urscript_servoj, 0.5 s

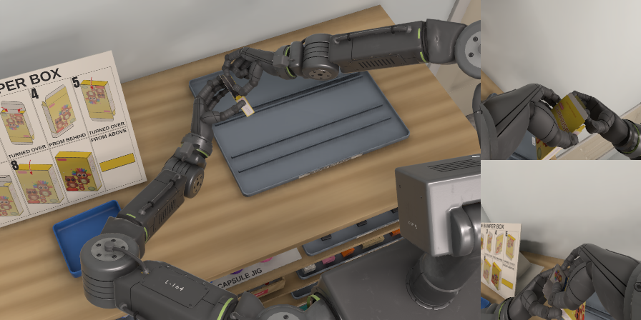R joints 126 14 -138 90 111 -1 81, 605 66 208, -5 74 -67, 100 8 1, 15, tips 14 20 91, 14 58 92, 5 37 60, -8 34 53, -18 33 48. L joints 77 43 -106 91 85 43 96, 601 60 184, 5 -93 36, -100 -7 -4, 56, tips 13 -6 105, 18 -74 106, 3 -74 105, -11 -73 103, -23 -71 92. Torso joints 680. Base. Camera -112 394 1182, 47 -24 -85, -40 -91 3
servoj([2.1959, 0.2407, -2.4042, 1.5740, 1.9372, -0.0220, 1.4139]) # right
rq_move(209) # right
set_thumb([0.014, 0.020, 0.091]) # right
set_index([0.014, 0.058, 0.092]) # right
set_middle([0.005, 0.037, 0.060]) # right
set_ring([-0.008, 0.034, 0.053]) # right
set_little([-0.018, 0.033, 0.048]) # right
servoj([1.3483, 0.7530, -1.8426, 1.5877, 1.4812, 0.7443, 1.6719]) # left
rq_move(79) # left
set_thumb([0.013, -0.006, 0.105]) # left
set_index([0.018, -0.074, 0.106]) # left
set_middle([0.003, -0.074, 0.105]) # left
set_ring([-0.011, -0.073, 0.103]) # left
set_little([-0.023, -0.071, 0.092]) # left
set_torso([0.680])
set_base([0.000, 0.000, 0.0000])

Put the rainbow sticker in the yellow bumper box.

rq_move(201) # right
set_thumb([0.014, 0.018, 0.091]) # right
set_index([0.014, 0.060, 0.092]) # right
set_ring([-0.008, 0.035, 0.053]) # right
rq_move(127) # left
set_thumb([0.013, -0.028, 0.102]) # left
set_index([0.017, -0.063, 0.105]) # left
set_middle([0.003, -0.067, 0.105]) # left
set_ring([-0.011, -0.070, 0.102]) # left
set_base([0.000, 0.000, 0.0002])
